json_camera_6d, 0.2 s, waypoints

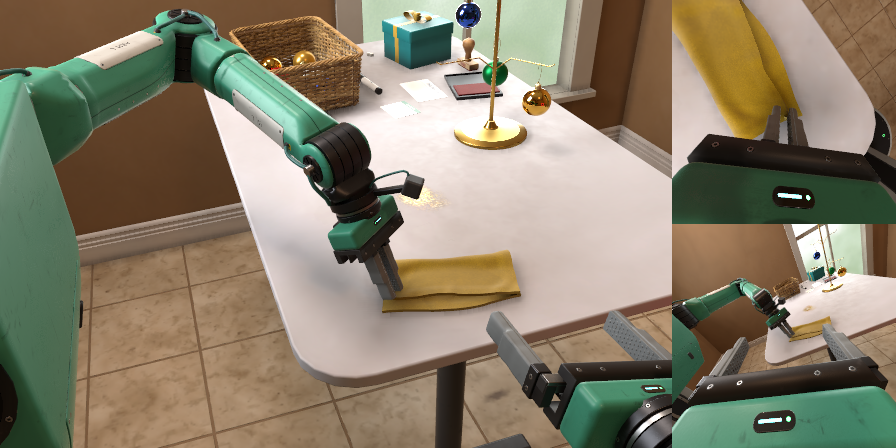R 195 90 569, -25 -46 85, 95 4 30, 110. L 78 90 942, 37 87 32, -55 48 -68, 11. Camera 1373, -7 -83 -55
{"right": {"position": [0.195, 0.090, 0.569], "rotation": [0.168, -0.889, -0.427, 0.953, 0.036, 0.300], "gripper": 0.110}, "left": {"position": [0.078, 0.090, 0.942], "rotation": [0.749, -0.079, -0.658, -0.549, 0.484, -0.682], "gripper": 0.011}}

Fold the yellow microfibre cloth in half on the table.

{"right": {"position": [0.195, 0.090, 0.568], "rotation": [0.167, -0.888, -0.428, 0.953, 0.035, 0.300], "gripper": 0.110}, "left": {"position": [0.080, 0.089, 0.944], "rotation": [0.747, -0.077, -0.660, -0.548, 0.491, -0.677], "gripper": 0.005}}
